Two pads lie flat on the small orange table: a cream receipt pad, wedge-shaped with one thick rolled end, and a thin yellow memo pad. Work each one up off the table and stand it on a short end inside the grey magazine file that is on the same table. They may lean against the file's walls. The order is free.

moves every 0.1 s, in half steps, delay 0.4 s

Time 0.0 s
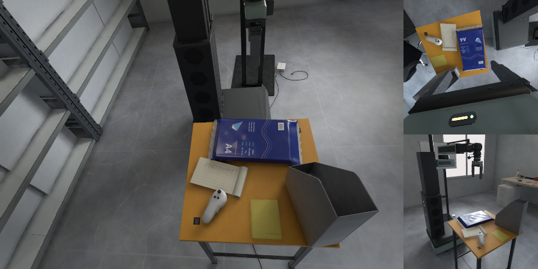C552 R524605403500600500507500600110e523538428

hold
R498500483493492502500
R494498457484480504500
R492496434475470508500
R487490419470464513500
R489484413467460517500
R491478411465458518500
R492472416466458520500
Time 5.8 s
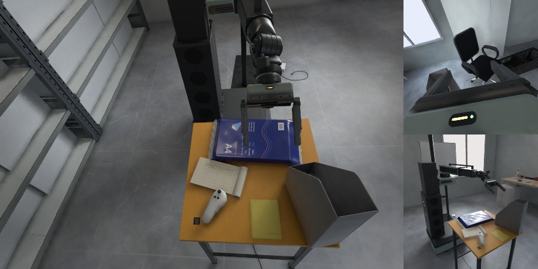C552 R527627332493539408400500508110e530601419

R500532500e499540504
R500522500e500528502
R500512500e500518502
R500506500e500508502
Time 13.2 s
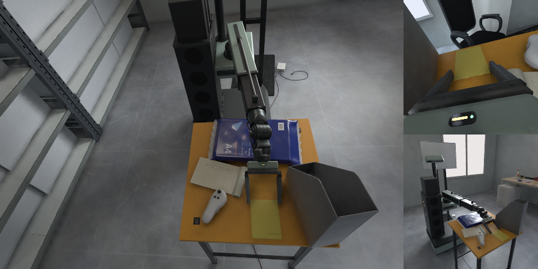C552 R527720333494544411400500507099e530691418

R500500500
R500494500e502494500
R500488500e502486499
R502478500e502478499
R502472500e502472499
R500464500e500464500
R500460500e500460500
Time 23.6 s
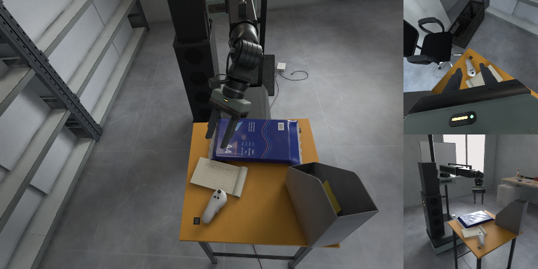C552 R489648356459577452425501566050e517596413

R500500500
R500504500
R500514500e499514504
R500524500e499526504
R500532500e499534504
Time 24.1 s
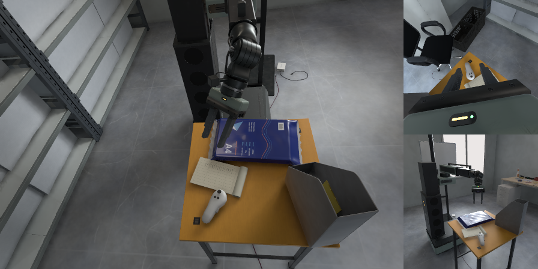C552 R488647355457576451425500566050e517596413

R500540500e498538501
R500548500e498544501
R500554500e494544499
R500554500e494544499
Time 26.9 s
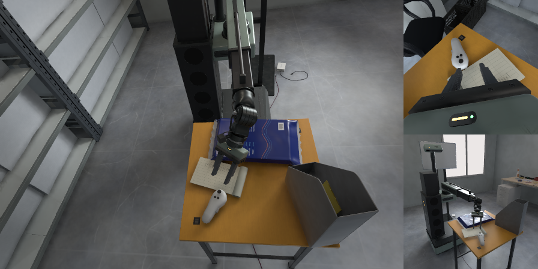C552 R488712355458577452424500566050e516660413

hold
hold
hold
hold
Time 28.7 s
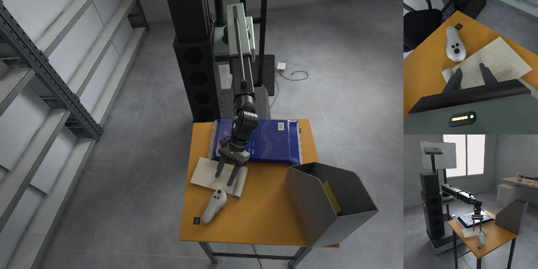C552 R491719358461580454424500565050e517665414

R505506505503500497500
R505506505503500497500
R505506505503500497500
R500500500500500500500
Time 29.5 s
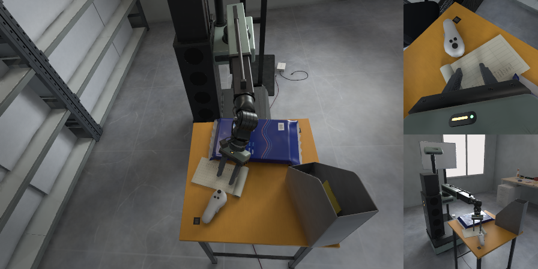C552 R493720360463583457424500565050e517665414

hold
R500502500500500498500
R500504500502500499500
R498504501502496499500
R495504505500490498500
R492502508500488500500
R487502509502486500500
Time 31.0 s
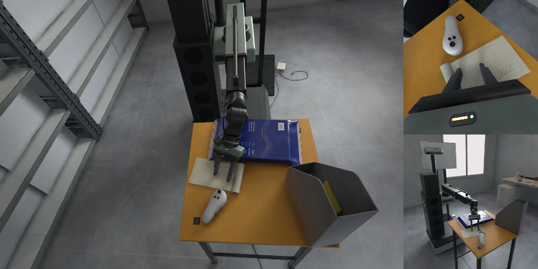C552 R489721363472583452414500552050e509665420

R496502501
R484502504502496500500
R471502507502492500500
R461502509502490500500
R452502511502488500500
R449502508502490500500
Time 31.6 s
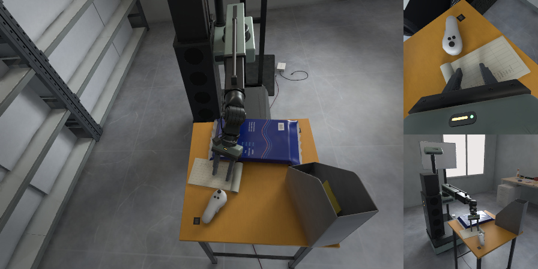C552 R488721363473583451413500549050e508665421

R447502505502494500500
R445502505
R446502503502498500500
R445502499
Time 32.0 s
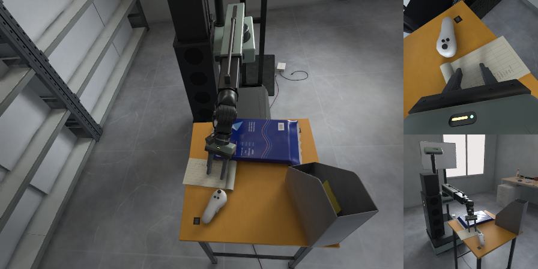C552 R479721365477583449409500542050e498665424

R445502497
R454502495
R467502494
R479502495
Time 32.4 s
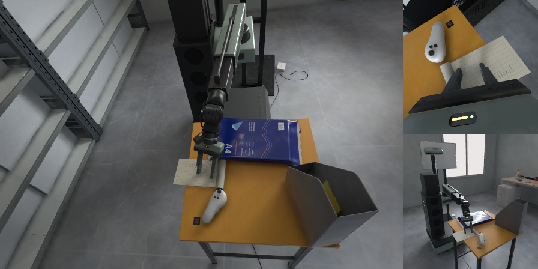C552 R468721366478583449409500540050e488665425

hold
hold
R484482473486500505496
R473462452472504505500
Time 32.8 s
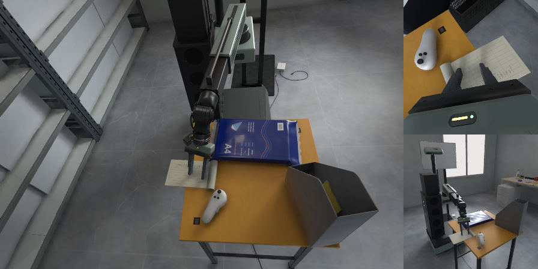C552 R462721366478583449409500541050e483665424

R472454462464510489500
R474456481462516472500
R470452495460520463500
R469450501460522461500
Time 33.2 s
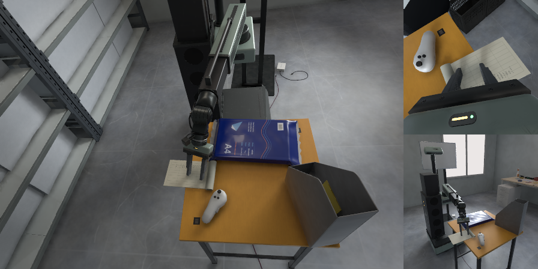C552 R460718362476579443409502541050e482665425

R463446507462522462500
R460444511462522462500
R457440514462522462500
R454440520462522462500
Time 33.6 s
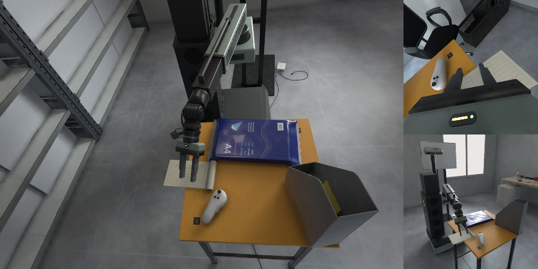C552 R453707358483563424421537548046e472665433

R451438523464524462500
R448436526464524462500
R443436529462524462500
R440438533464526462500
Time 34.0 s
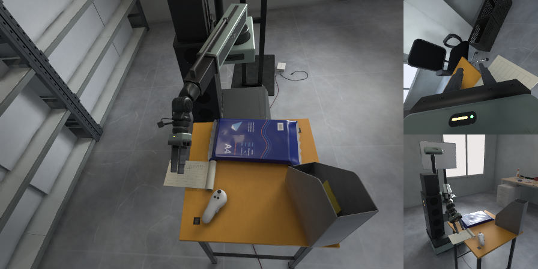C552 R445697361485548413441566546046e463665444

R440442535465526460500
R440444535466524463500
R452456529472520470500
R464468522479516478500
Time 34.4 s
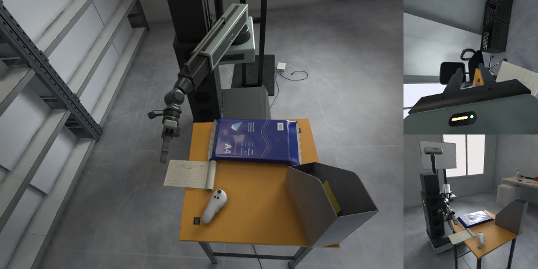C552 R431683368479526406476592531046e457665453

R481482512488508489500
hold
hold
hold
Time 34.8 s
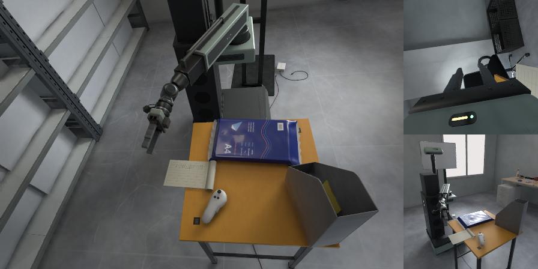C552 R421674374470514406500599515046e454665459

hold
hold
R502498499
hold
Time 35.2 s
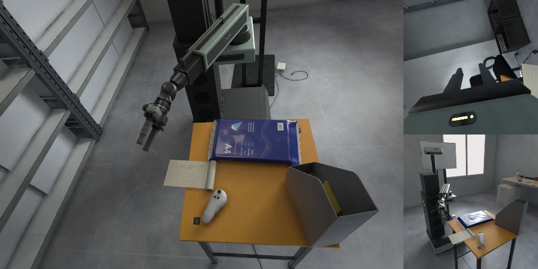C552 R420673375468512406503599511046e454665460

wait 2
R500502500
R500510500e502510500
R500522500e502524500
R500534500e502536500
R500542500e502540500
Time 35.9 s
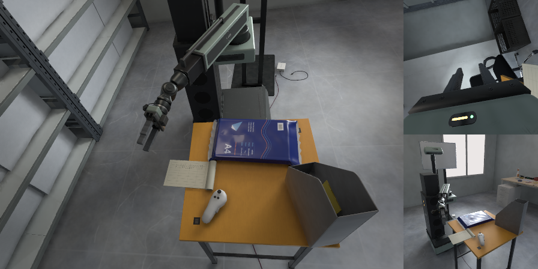C552 R420673375468512406503599511046e454665460

R500552500e500544498
R500556500e500544498
R500554500e500544498
R500548500e502544500
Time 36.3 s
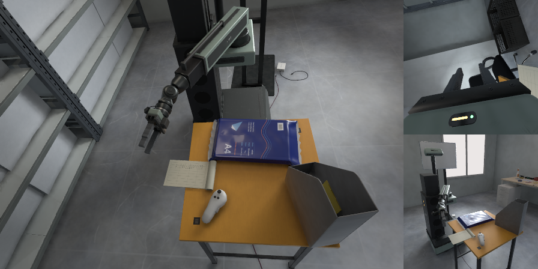C552 R420680375468512406503599511046e454672460

R500550500e502544500
R500550500e502544500
R500548500e502544500
R500546500e502544500
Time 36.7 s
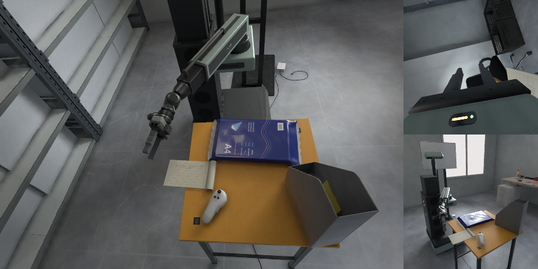C552 R420692375468513406503599513046e454682459

R500548500e502544500
R500550500e502544500
R500550500e502544500
R502546500e502544500
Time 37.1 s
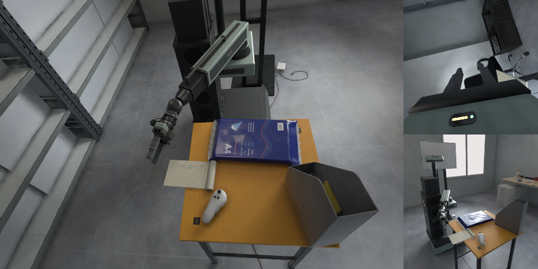C552 R420701375468513406503599513046e454692459

R502548500e502544500
R500548500e502544500
R500544500e500544500
R500536500e502544500
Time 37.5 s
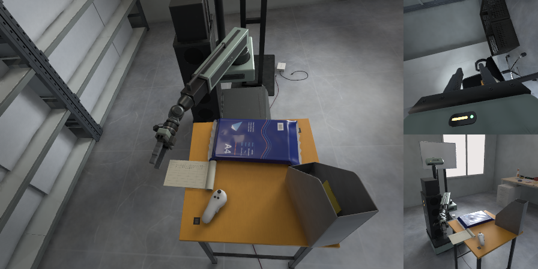C552 R420711375468513406503599513046e454702459

R500524500e502532500
R500510500e502514500
Re502502500
hold
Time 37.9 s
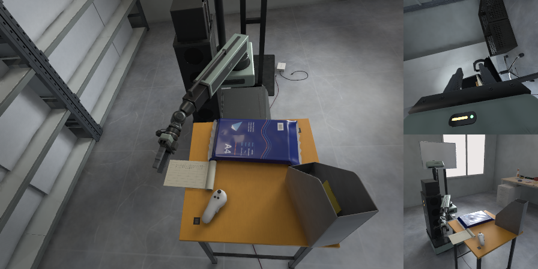C552 R420721375468512406503599511046e454712460

R500500500
hold
R500500500500500500509
R509500498498498500500
R520500495499492498500
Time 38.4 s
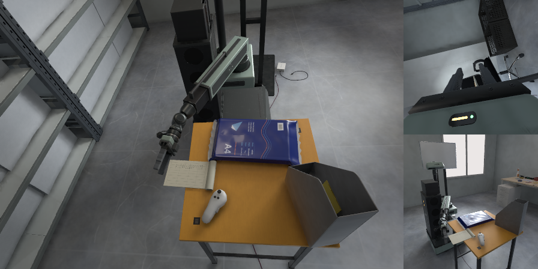C552 R420721375468512406503599511046e454713460

R533500492500486498500
R540498489500482500500
R544498490500480500500
R544498490500480500500
R537498493500482500500
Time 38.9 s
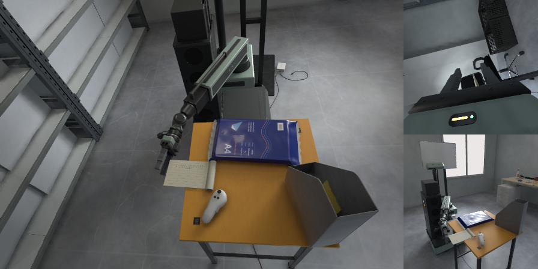C552 R424721374473511404503599511055e454714460

R528500497500486500500
R516500500
hold
hold
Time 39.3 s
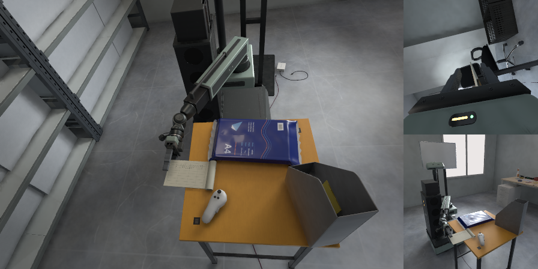C552 R433721372488511401502599511055e454714460

hold
hold
hold
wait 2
R500500500502500500460
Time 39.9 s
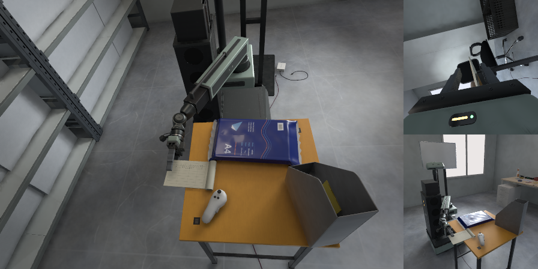C552 R435721372490511401501599511055e454714460

R500500500502500500460
R500500500500500500460
hold
hold
R500500500500500500472
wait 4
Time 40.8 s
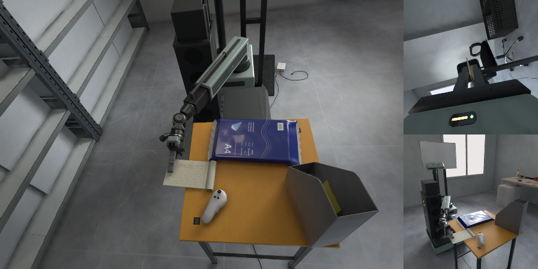C552 R435721372490511401501599511015e454714460

hold
hold
hold
hold
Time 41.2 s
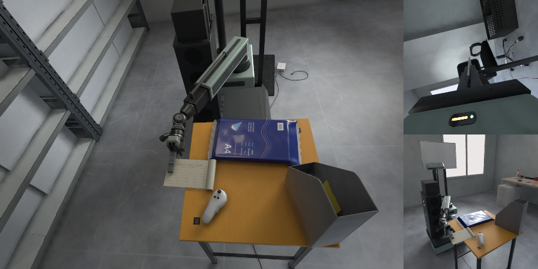C552 R434721372490511401502599511003e454714460

hold
hold
R500502500502498500500
hold
R500502500502500500500
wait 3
R500498500e500492498
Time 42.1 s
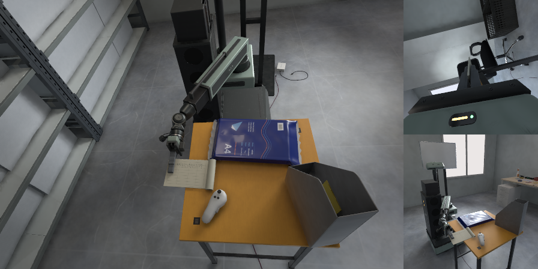C552 R434721372490511401502599511003e454714460

R500490500e500486498
R500480500e500478500
R500472500e500472500
R500466500e500466500
R500458500e500462500
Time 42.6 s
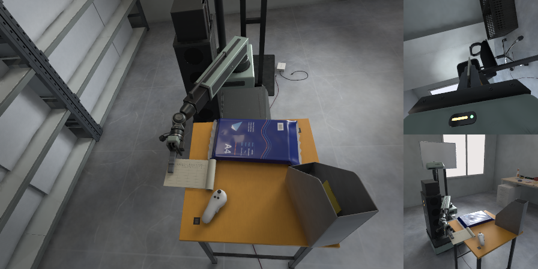C552 R434720372490512401501599512003e454712460

R502452500e500458500
R502446500e500456500
R500444500e500456500
R500444500e498456500
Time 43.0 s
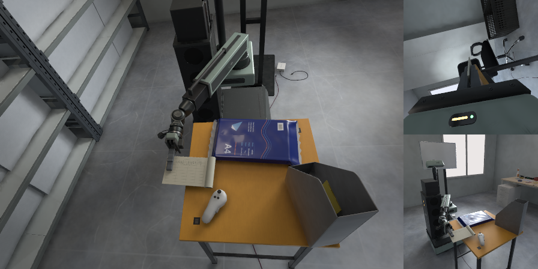C552 R434712372490512401501599512003e454705460

R500448500e500456500
R500450500e500456500
R500450500e500456500
R500448500e500456500
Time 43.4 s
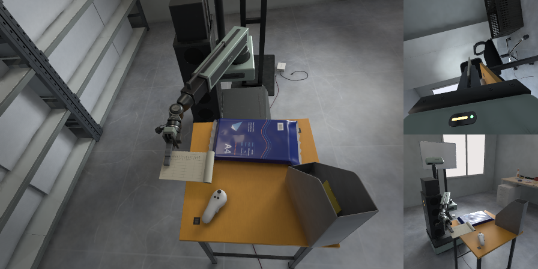C552 R434702372490510401501599510003e454695460

R500448500e500456500
R500450500e500456500
R500450500e500456500
R502452500e500456500
